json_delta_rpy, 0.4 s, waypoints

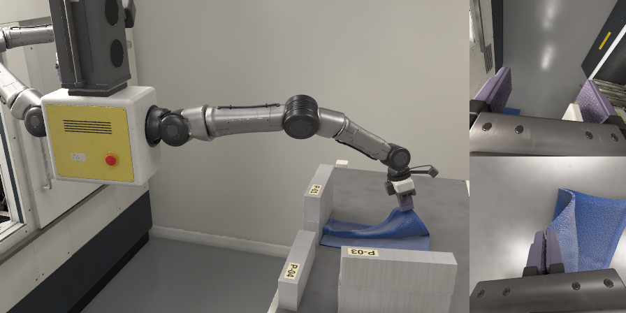R 166 -935 1353, 2 -30 -95, -97 -24 6, 3. L 368 316 1688, 0 0 -100, 0 -100 0, 94. Camera -1297 -765 2082, 90 24 -37, 25 -97 -3

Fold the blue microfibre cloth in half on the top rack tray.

{"right": {"position": {"x": -76.6, "y": -22.0, "z": -1.1}, "rotation": {"roll": -3.4, "pitch": 4.1, "yaw": 9.7}, "grip": 0.00}, "left": {"position": {"x": 0.1, "y": -0.1, "z": -0.1}, "rotation": {"roll": 0.1, "pitch": 0.0, "yaw": 0.0}}}
